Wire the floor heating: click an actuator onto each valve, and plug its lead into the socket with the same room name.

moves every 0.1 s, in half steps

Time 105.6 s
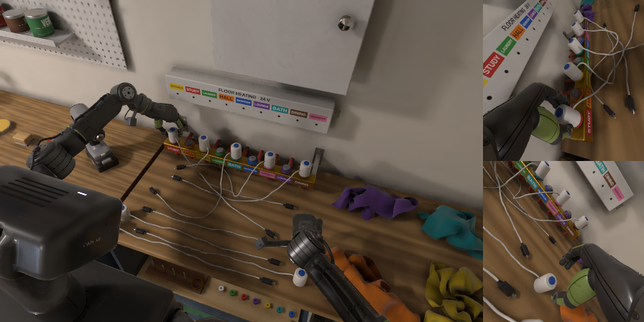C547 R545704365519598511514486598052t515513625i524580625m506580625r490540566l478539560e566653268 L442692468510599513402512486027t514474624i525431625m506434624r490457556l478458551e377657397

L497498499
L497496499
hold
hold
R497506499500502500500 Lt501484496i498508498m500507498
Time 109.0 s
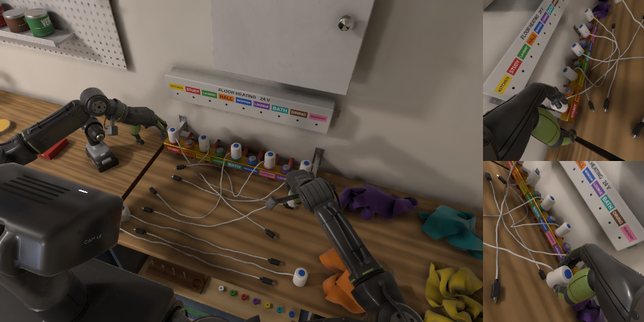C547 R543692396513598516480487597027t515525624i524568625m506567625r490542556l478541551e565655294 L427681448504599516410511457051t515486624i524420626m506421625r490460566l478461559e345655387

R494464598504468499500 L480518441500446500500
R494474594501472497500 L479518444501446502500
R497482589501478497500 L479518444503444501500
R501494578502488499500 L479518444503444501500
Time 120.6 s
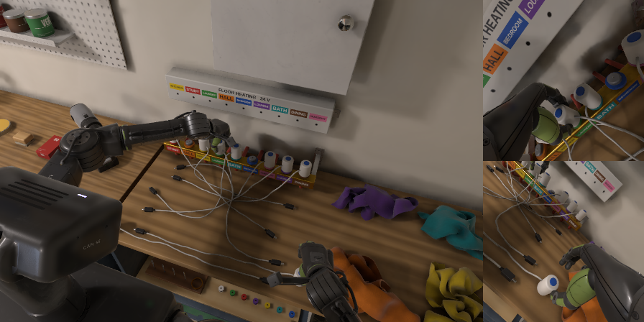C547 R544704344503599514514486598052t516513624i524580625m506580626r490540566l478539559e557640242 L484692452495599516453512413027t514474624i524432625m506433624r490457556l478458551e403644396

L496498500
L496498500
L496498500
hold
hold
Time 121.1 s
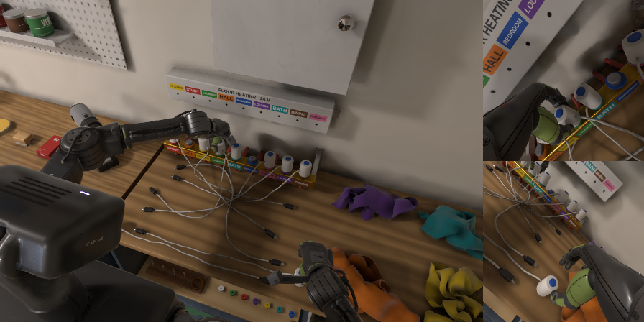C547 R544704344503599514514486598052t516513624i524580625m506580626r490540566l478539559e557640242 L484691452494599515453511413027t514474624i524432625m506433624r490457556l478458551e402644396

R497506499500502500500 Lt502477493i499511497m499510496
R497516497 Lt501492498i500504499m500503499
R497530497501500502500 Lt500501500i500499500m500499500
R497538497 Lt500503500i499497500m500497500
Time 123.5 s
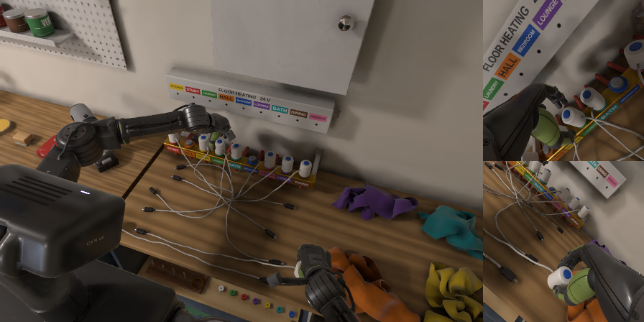C547 R543706346501599514515486598028t515524624i523567625m506566625r490540559l479540553e558640244 L483684451494599515453511413051t514486624i523420625m506420626r490459566l478461559e401639396

R475448565501486497500 L455462453500498500500
R470464586500482500500r499501499l500501499 L440478441498490501500
R466472598500478500500 L429494435498482501500e437482502
R466476602500478500500 L422508433501472502500e444484499
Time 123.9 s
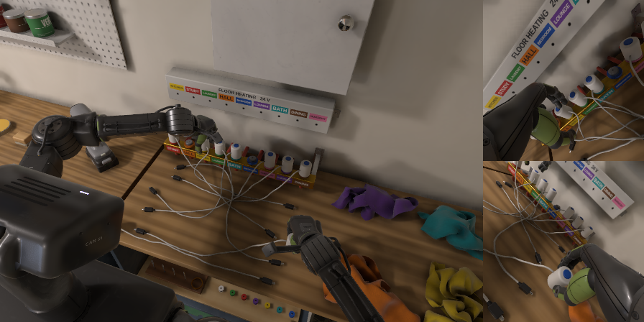C547 R537698363500599514501486599028t515524624i523567625m506566625r490542557l478541552e564649261 L471679439494599515459511409051t514486624i523420625m506420626r490459566l478461559e387635397

R465476601502480499500r500501499l500501499e515536616 L416516435501462502500e457492499
R465474601502480499500e506526615 L415520438499458503500e470498499
R467474600502478499500e497522612 L415522438500456504500
R467476600500478500500e489516613 L414524440500456504500
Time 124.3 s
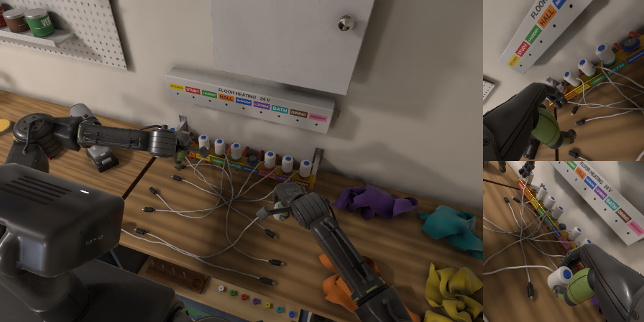C547 R530694386497599513485486598028t515524624i523567625m506566625r490542556l478542551e566656286 L454683425488598513487512402051t514486624i523420625m506420626r490459566l478461559e379634397

R467476600502480499500e481510610 L414524440501456504500
R465476601502480499500e472504609 L414524440500456504500e483490496
R466474602502480499500 L413522438500456504500e488462492
R467476600502480499500 L413522438500456504500e491450488
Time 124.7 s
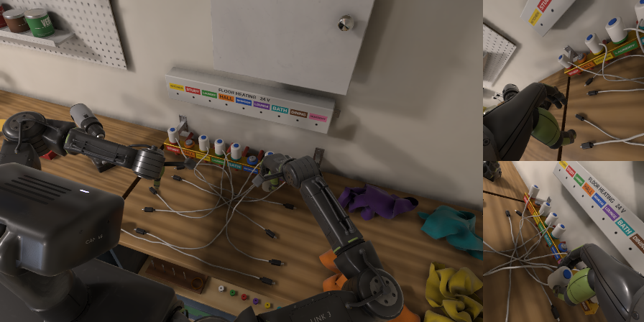C547 R523689409495599513470487594028t515524624i523567625m506566625r490542556l478542551e560657311 L435689413483598509519513403051t514486624i523420625m506420626r490459566l478461559e374631396

R467478595502480499500 L414522440501456504500e491448486
R470484590502486499500 L414524440501456502500e494452485
R476492584502492499500 L416524441499460503500e493458486
R480500573504496499500t502531489r500501500 L420524445499470503500e483478489
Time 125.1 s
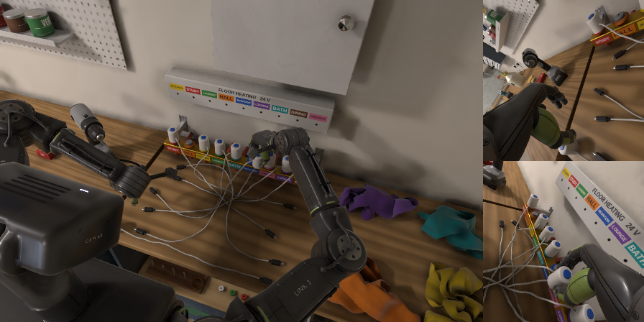C547 R517686429493599512459487590028t515524624i523567625m506566625r490542556l478542551e549655331 L417694400480598505547514413051t514486624i523420625m506420626r490459566l478461559e372621393

R483506562 L424524445499480503500
R489506545 L430522449
R493502528 L438522455
R498500511 L455516465
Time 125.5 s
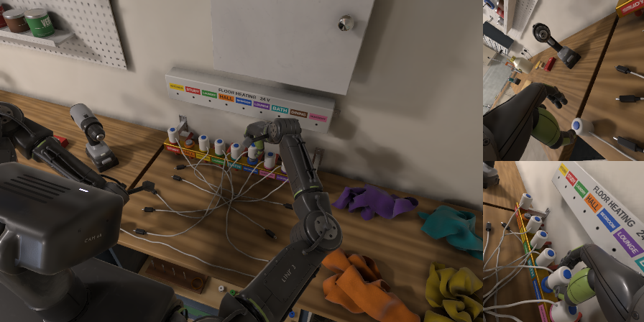C547 R514688440494599512458486590028t514524624i523567625m506566625r490543556l478542551e540655340 L402700390479598503554514417051t514486624i523420625m506420626r490459566l478461559e364623392

L475510479
L490506491499498503500
hold
hold
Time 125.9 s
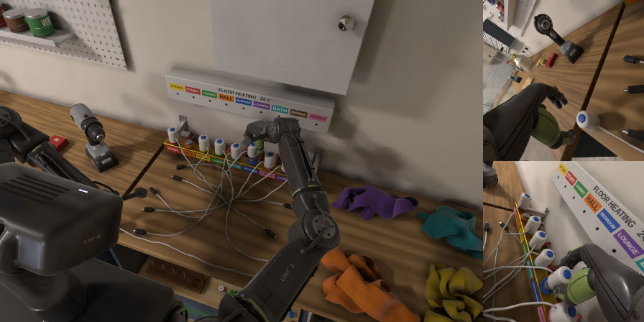C547 R514688440494599513458486590028t514524624i523567625m506566625r490543556l478542551e540655340 L399702387478598502555514418051t514486624i523420625m506420626r490459566l478461559e362624392

hold
hold
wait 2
R500496496
hold
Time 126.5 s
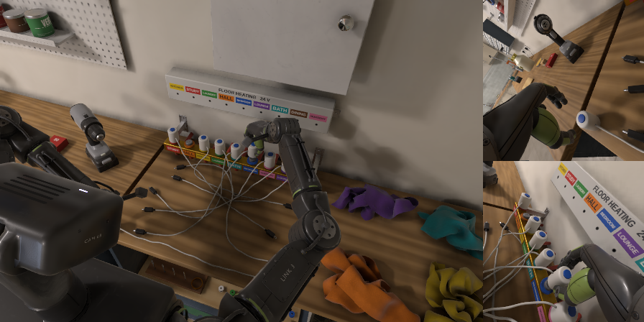C547 R514688440494599513458486590028t514524624i523567625m506566625r490543556l478542551e540655340 L399702387478597502555514418051t514486624i523420625m506420626r490459566l478461559e362624392

hold
hold
R499504498498500501500
R499510498
R499520498496500501500
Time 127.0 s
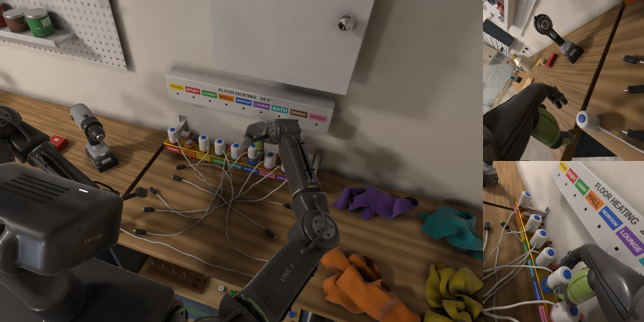C547 R514690440493599512458487590028t514524624i523567625m506566625r490543556l478542551e540655340 L399702387478597502555514418051t514486624i523420625m506420626r490459566l478461559e362624392

R499526498
R499528496498500501500
R499528496
R501528497
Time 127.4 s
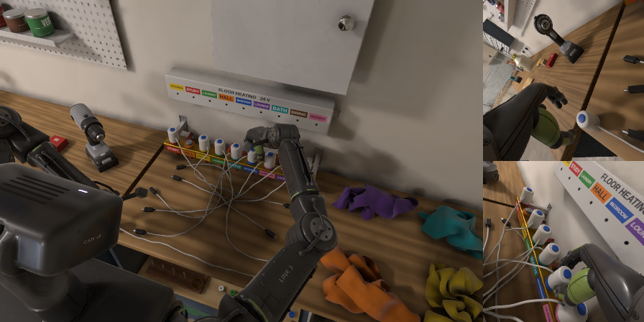C547 R514695440493599511458487590027t514524624i523567625m506567625r490543556l478542551e539658340 L399701387478597502555514418051t514486624i523420625m506420626r490459566l478461559e362624392

R501534497 L499498498
R501538497
R501534497
R501534497
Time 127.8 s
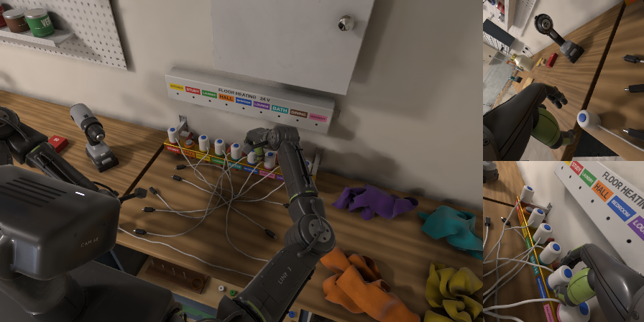C547 R514696440493599512459486590027t514525624i523567625m506567625r490543556l478542551e538659340 L398701387478597502555514418051t514486624i523420625m506420626r490459566l478461559e362624392

hold
R501524497
R500514496
R500504496
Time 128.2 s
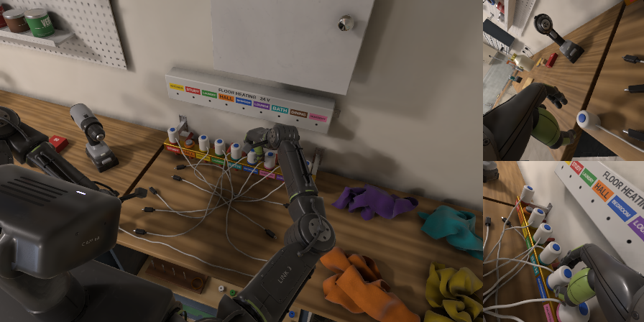C547 R514695440493599511458487590027t514525624i523567625m506567625r490543556l478542551e538659341 L399702387478597502555514418051t514486624i523420625m506420626r490459566l478461559e362624391

R500496496
R500494496
hold
hold
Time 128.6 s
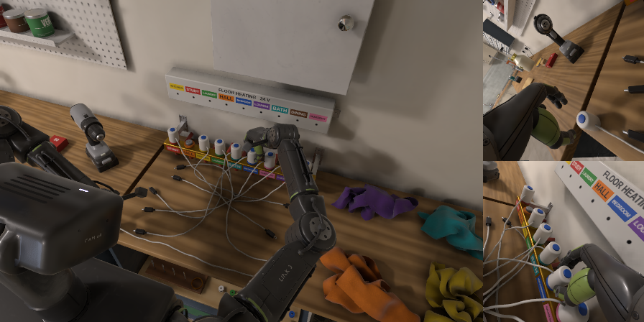C547 R514695440493599510458488590027t514525624i524567625m506567625r490543556l478542551e539658340 L399702387478597502555514418051t514486624i523420625m506420626r490459566l478461559e362624391

hold
Rt503523494i499488497m500489496 L500506496
Rt501508499i500496499m500496499 L502518495502502499500
Rt500499500i500501500m500501500 L505532496
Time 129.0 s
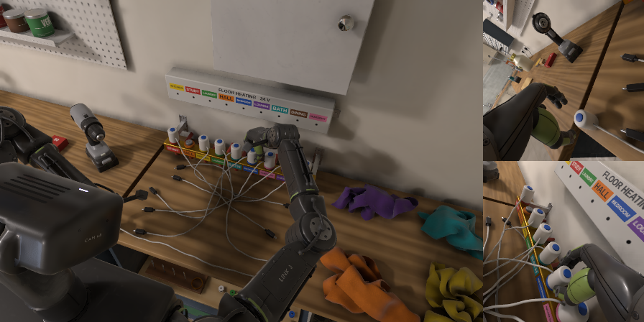C547 R514695440493599510458488590029t514524624i524568626m506568625r490543556l478542551e539658340 L399704387478598503554514417051t514486624i523420625m506420626r490459566l478461559e363626392

Rt500497500i499503500m500503500 L509540497e523524515
Rt500495500i499504500m500504500 L512540498e526526514
Rt500489500i500511500m500512500r500498503l501498502 L511536500t501495501i500504501m500505500e524520512
Rt500491500m500510500r500499503l501497504 L507526502e514518508
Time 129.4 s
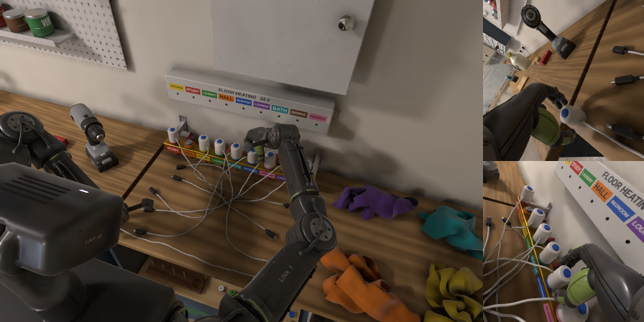C547 R514695440493599510458488590041t514518624i523574626m506574626r490543557l478541551e539658340 L401712387478598503554514417049t515485624i523421625m506421626r490459566l478461559e369631395

Rt501495500i500506500m500506500r500498507l500499504 L505514502t500495500i500505500m500505500e504512505
Rr500499505l500499503 L502506499t500495500i500506500m500505500e503502503
Rr500500504 Lt500495500i500506500m500505500e501498502
Rm501500500r500500502l500500502 Li500506500m500505500
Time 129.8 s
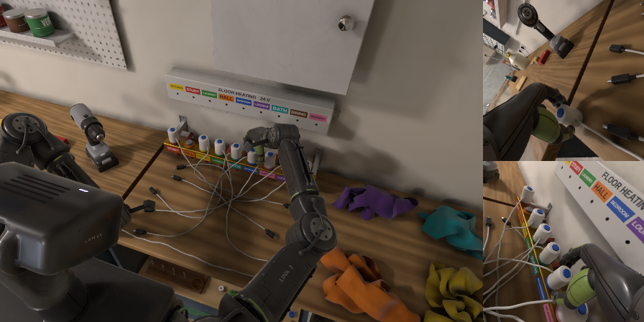C547 R514695440493599510458488590051t515514624i523580626m506580626r490541564l478539556e539658340 L402715388478598503554514417034t515478625i523429626m506429626r490459566l478461559e370633396

Rr500500502l500500502 Lt500496500i500506500m500505500
Lt500500499i500502500m500505500
Rr500500502l501500502 Lm500506500
Lm500506500
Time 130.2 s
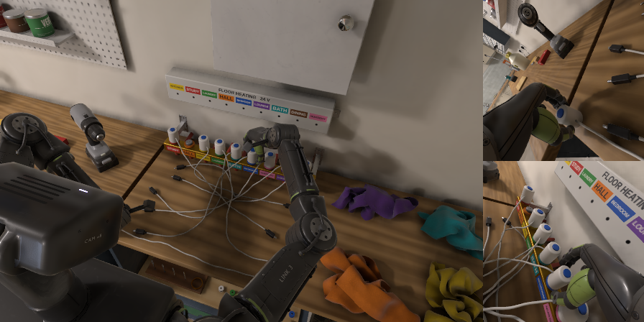C547 R514695440493599510458488590051t515514624i523580626m507580626r490541566l479539558e539658340 L402715388478598503554514417031t515479624i524431626m506435626r490459566l478461559e370633396

Lm500506499
Rl500500501 Lt500493500i500505499m500502499
Lt501482497i499510498m500505497r500500497l501500498
Lt502473493i499513496m500509495
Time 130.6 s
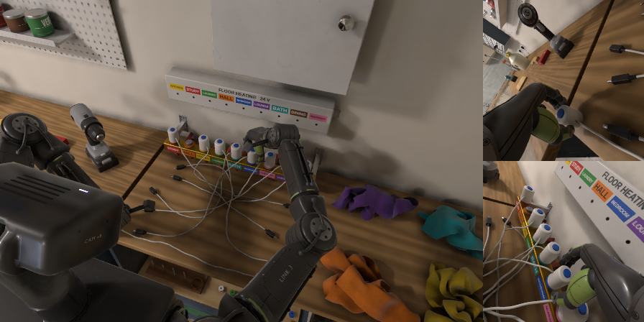C547 R514695440493599510458488590051t515514624i523580626m507580626r490541566l479539559e539658340 L402715388478598503554514417027t515477624i524433626m506437625r490459564l479461558e370633396

Lt502475493m500510495r500500497l501500497
L501498497t503477494i498514496m499510496r500500497
L503498497l500500498
Lr500500497l500500498
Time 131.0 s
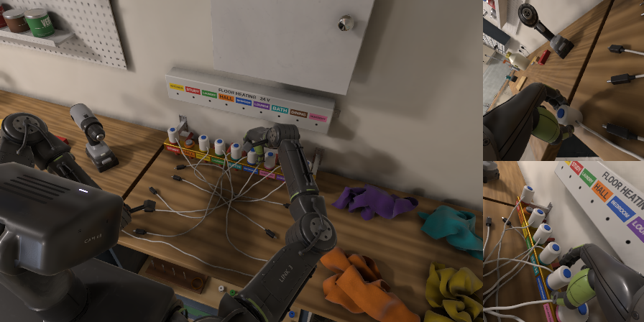C547 R514695440493599510458488590051t515514624i523580626m507580626r490541566l479539560e539658340 L402715388478598503554514417026t514477624i524433626m506438625r490460561l479460556e370633396

hold
Rt501500501 Lr500499497l500499498
hold
R499492498 L499490498t503477493r500499497l500499498
R499484496 L499478498
